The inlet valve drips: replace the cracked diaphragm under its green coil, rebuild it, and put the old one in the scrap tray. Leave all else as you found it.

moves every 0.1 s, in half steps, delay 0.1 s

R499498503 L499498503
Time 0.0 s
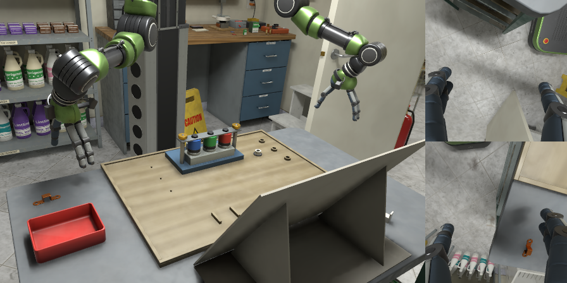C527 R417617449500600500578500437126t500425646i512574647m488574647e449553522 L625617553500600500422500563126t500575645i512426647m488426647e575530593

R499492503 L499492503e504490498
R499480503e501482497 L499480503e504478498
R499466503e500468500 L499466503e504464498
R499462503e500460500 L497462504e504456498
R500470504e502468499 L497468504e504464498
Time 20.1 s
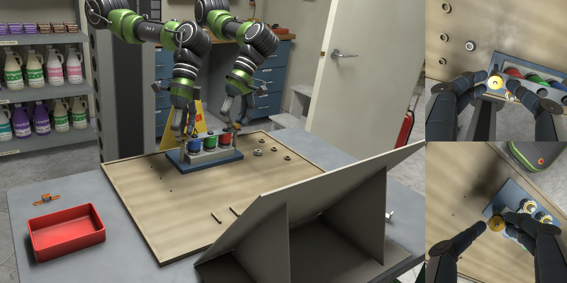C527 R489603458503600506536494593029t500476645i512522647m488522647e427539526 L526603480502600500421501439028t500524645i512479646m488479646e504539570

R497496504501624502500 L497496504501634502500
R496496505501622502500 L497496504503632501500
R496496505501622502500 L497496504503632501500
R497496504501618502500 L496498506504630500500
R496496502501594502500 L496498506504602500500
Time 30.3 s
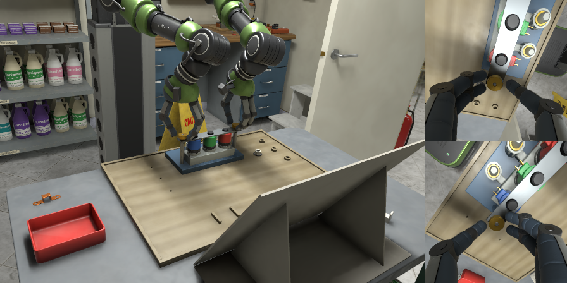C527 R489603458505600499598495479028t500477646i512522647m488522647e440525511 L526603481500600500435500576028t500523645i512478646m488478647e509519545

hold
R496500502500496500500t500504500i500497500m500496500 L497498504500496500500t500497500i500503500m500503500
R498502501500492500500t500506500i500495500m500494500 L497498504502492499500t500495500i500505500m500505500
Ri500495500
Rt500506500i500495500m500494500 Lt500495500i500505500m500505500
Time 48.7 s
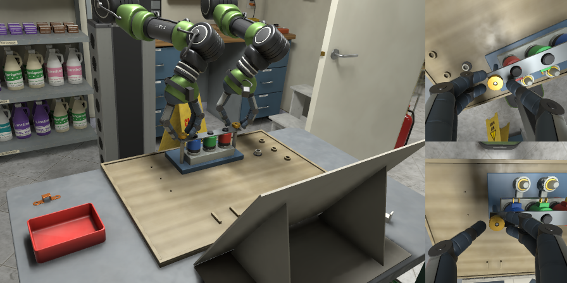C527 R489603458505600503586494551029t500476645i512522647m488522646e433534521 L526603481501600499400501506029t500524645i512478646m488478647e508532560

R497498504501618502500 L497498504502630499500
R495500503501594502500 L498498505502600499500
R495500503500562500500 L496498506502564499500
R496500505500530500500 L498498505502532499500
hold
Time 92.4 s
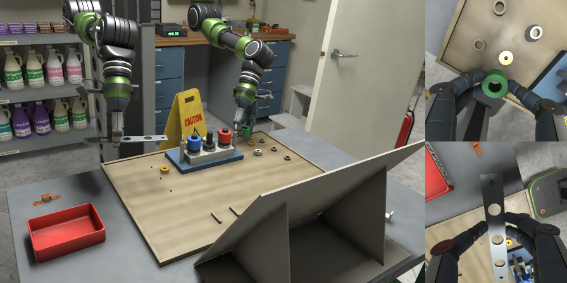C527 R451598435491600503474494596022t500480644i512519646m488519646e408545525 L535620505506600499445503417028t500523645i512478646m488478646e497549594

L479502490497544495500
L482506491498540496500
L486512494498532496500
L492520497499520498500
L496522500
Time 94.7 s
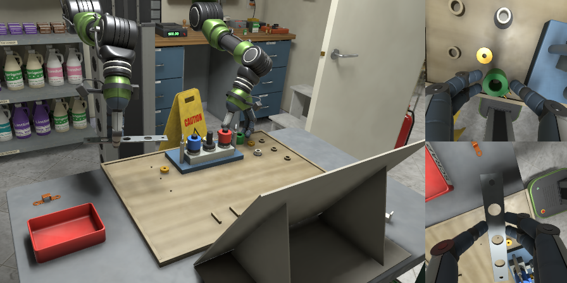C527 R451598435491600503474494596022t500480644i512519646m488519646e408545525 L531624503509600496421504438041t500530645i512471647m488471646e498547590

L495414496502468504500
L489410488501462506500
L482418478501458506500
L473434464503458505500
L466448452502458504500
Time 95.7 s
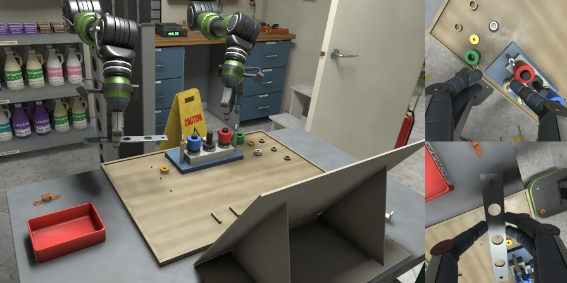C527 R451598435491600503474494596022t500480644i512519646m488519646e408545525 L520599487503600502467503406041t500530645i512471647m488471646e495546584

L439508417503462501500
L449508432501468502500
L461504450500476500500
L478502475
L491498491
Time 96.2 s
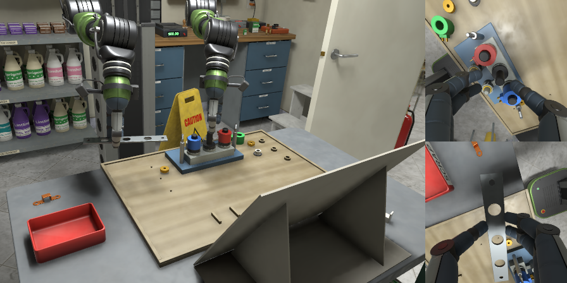C527 R451598435491600503474494596022t500480644i512519646m488519646e408545526 L508601470501600506493506400041t500530645i512471647m488471646e493541570

hold
L501498502498500501500
hold
hold
hold
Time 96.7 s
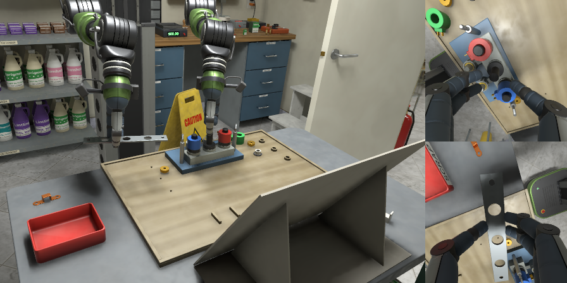C527 R451598435491600503474494596022t500480644i512519646m488519646e408545526 L507601468501600505496505400041t500530645i512471647m488471646e493540568

hold
L500498504
L501498506
hold
hold
hold
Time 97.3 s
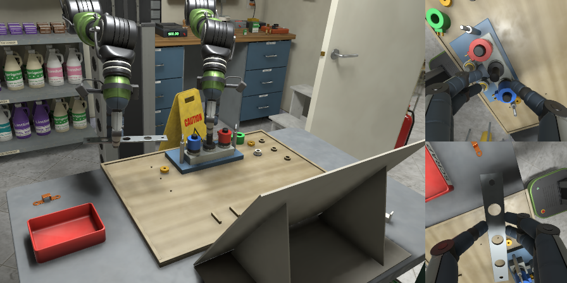C527 R451598435491600503474494596022t500480644i512519646m488519646e408545526 L507601468501600505496505400041t500530645i512471647m488471646e493540569

L501520502t500497500i500504500m500504500
L502538504t500496500i500505500m500505500
L502540504i500505500
L501526502t500496500i500505500m500505500
L499512503t500496500i500505500m500504500
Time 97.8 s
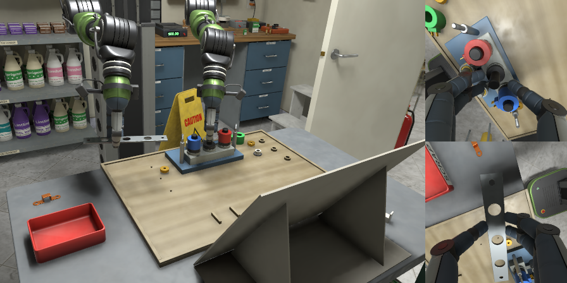C527 R451598435491600503474494596022t500480644i512519646m488519646e408545526 L507607468501600505496505400033t500526645i512476647m488476646e493540568

Li500505500m500504500
Lt500496500i500505500m500504500
Lt500496500i500505500m500504500
Li500505500m500504500
Lt500496500i500505500m500504500
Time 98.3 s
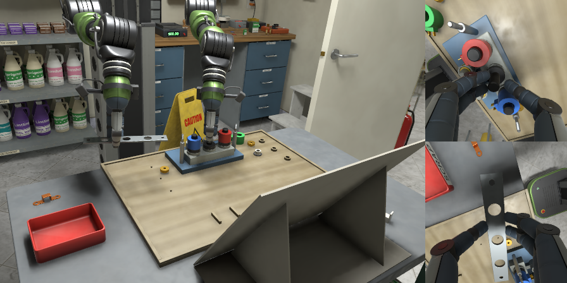C527 R451598435491600503474494596022t500480644i512519646m488519646e408545526 L507608468501600505496505400021t500520645i512483647m488482646e493540568

Lt500496500i500505500m500504500
Li500505500m500504500
Lt500496500i500505500m500504500
L501494502t500496501i500505500m500505500
L499478503i500501499
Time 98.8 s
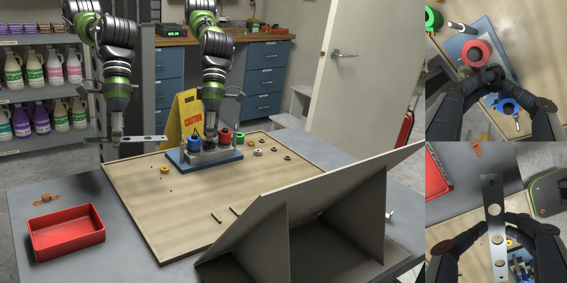C527 R451598435491600503474494596022t500480644i512519646m488519646e408545526 L507608468501600505496505400010t500515645i512489647m488487646e493540568

L499458503t500499500i500502499m500501500
L499440503t500496498i500504498m500502499
L500430504t500493496i500507498m500505498
L505418511
L515412521m500506498
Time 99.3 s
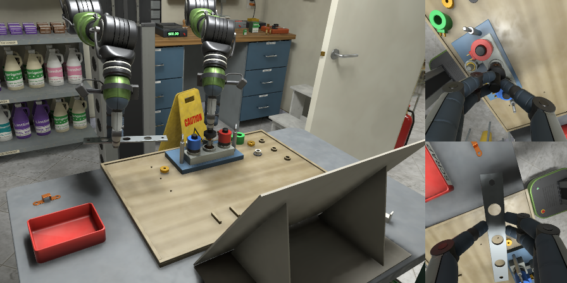C527 R451598435491600503474494596022t500480644i512519646m488519646e408545526 L507597469501600505495505400007t500514645i512491647m488488647e493540569

Rt500520493i500481493 L538434548t500494498i500506498m500507497
L558470574t500493498i500507498
L572508591t500492497i500507497m500508497
L576528596t500491497
L576540596
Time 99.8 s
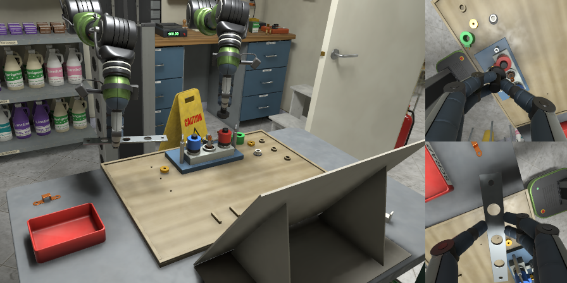C527 R451598435491600503474494596022t500479645i512518646m488518646e408545526 L518589481501600505496505400006t500514645i512492647m488489646e495544578

L575544594
L574552592
L570558588
L563572580
L553584569
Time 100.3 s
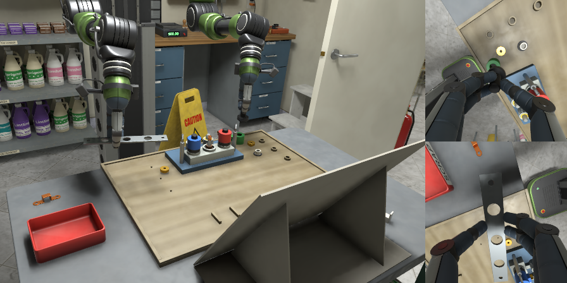C527 R451598435491600503474494596022t500479645i512518646m488518646e408545525 L534600502500600505495505400006t500513645i512492646m488489646e495548592

L537586551
L523580531
Rt500522491i500483493m500481492 L509560513
L503540505
L499518503
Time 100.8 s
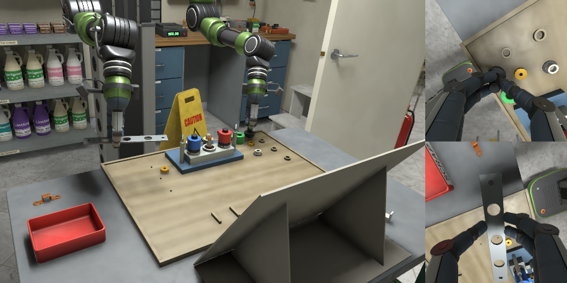C527 R451598435491600503474494596022t500479645i512518646m488518646e408545525 L541617510500600505495505400006t500513645i512492646m488489646e495549597

hold
hold
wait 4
L498498501
L497498499
hold
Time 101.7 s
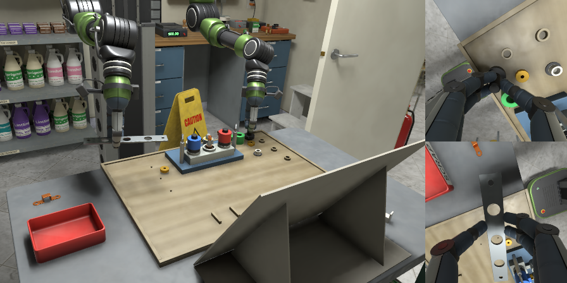C527 R451598435491600503474494596022t500479645i512518646m488518646e408545525 L541619510501600505496505400006t500513645i512492646m488489646e495549597

hold
L499500503
hold
Lt500494498i500504499m500506498
Lt500498499i500501499m500502499
Lt500501500i500499500m500499500
Lt500502500i500498500m500498500
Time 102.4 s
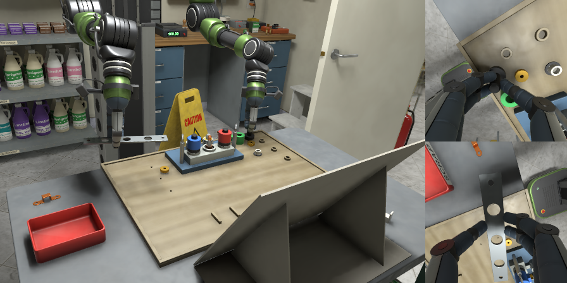C527 R451598435491600503474494596022t500479645i512518646m488518646e408545525 L541619510501600505496505400007t500514645i512491647m488488647e495549597

Lt500503500i500497500m500497500
Lt500503500m500497500
Li500498500
Lt500501500i500495500m500498500
L499494503t500499500
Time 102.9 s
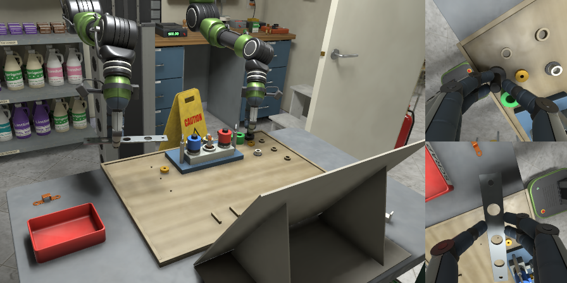C527 R451598435491600503474494596022t500479645i512518646m488518646e408545525 L541619510501600505496505400014t500518645i512488647m488485647e495549597

L499478503t500499500
L499456503
L500426500500498500500
L500404500t500501500
L500388500503498501500
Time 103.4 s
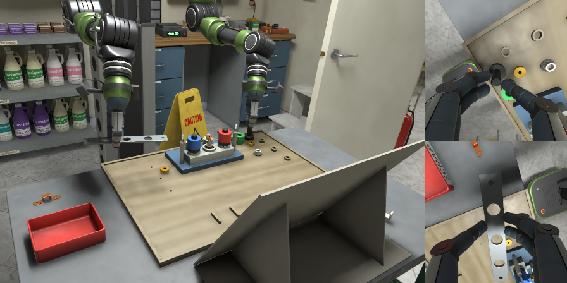C527 R451598435491600503474494596022t500479645i512518646m488518646e408545525 L541612510501600505496505400016t500517645i512484647m488484647e495549598

L497382499
L487386488
L473400473503498501500
L451434449
L432468425
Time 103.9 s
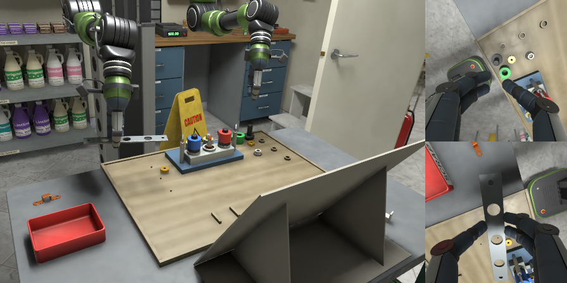C527 R451598435491600503474494596022t500479645i512518646m488518646e408545525 L540590508500600506497506400017t500518645i512484647m488484647e496549595

L420490410503500501500
L416496406
Rt500523490i500484494m500482493 L416496406502498499500
L415498409502498499500
L417496408
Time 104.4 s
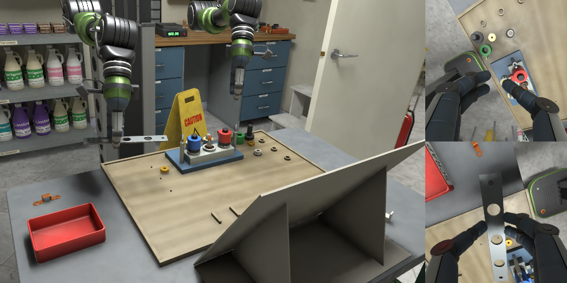C527 R451598435491600503474494596022t500479645i512518646m488518646e408545525 L523584488500600508498508400017t500518645i512484647m488484647e496545582

L419502411
L434528428500498500500
L454562449
L476594474
L491608491500500500500
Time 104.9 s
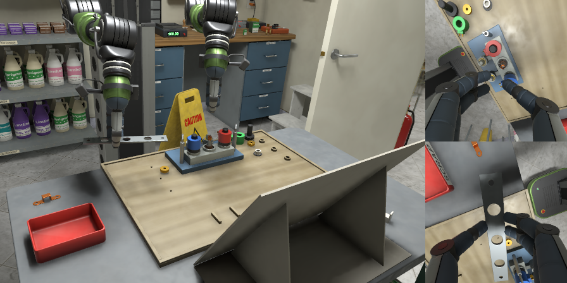C527 R451598435491600503474494596022t500480645i512519646m488518646e408545526 L507589470500599510499510401017t500518645i512484647m488484647e493539567

L499602503
L501586506
L500564504
L500544504498498501500
L501524502
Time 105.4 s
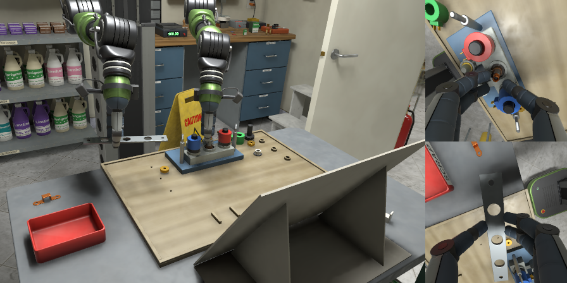C527 R451598435491600503474494596022t500480645i512519646m488518646e408545526 L506610469500599511499511401017t500518645i512484647m488484647e493538565

hold
hold
L500498504
hold
Lt500497500i500505500m500504500
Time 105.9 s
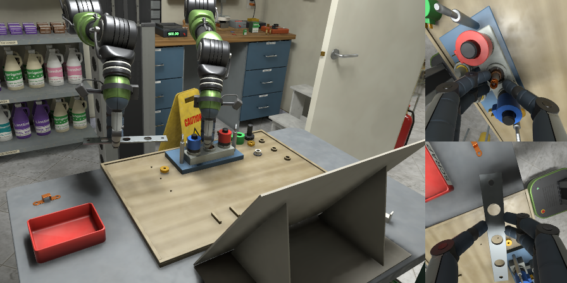C527 R451598435491600503474494596022t500480645i512519646m488518646e408545526 L506613469500599510500510401017t500518645i512484647m488484647e493538564

L499498503500502500500t500496500m500505500
Lt500496500i500505500m500505500
Lt500496500i500506500m500505500
L500498504t500496500i500506500m500505500
Lt500496501i500506500m500505500
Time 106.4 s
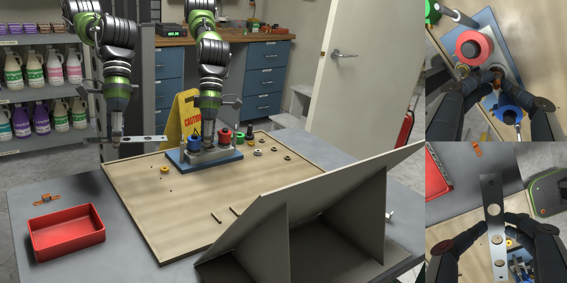C527 R451598435491600503474494596022t500480645i512519646m488518646e408545526 L506613469500599511499511401008t500514645i512489647m488489647e493538565

Lt500501500i500500499m500506500
Lt500498499i500504498m500502499
Lt500495497i500507497m500502498
Lt500491496i500509497m500504497
Lm500503498
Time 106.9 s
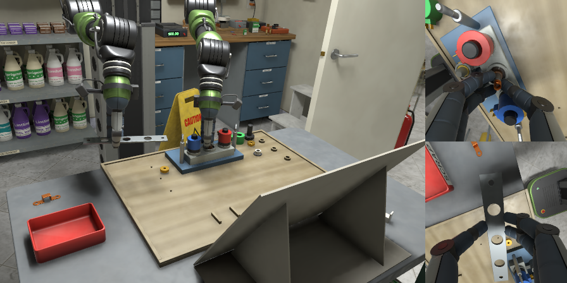C527 R451598435491600503474494596022t500480645i512519646m488518646e408545526 L506613469500599511499511401002t500512645i512490647m488495646e493538565

Li500509496
Li500510496
hold
L499494503t500494498
L499472503
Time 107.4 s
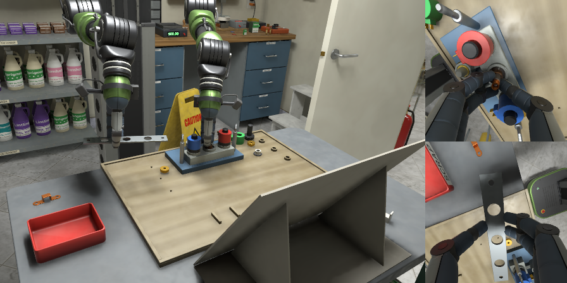C527 R451598435491600503474494596022t500480645i512519646m488518646e408545526 L506613469500599511499511401000t500510644i512490647m488497644e493538565

L502446504
L514416509
L531398516
L561410532
L590438544
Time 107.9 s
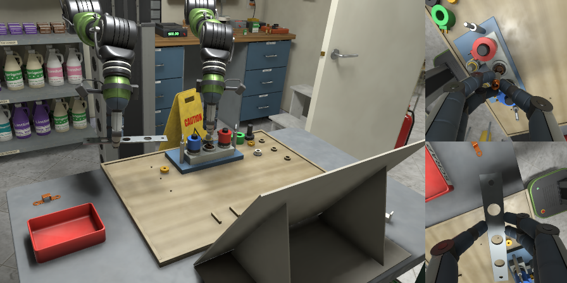C527 R451598435491600503474494596022t500480645i512519646m488518646e408545526 L508600470500599510499510401000t500510645i512490647m488497644e493539567

L611478553
L620508558
L622528559
L620536558
L616546555
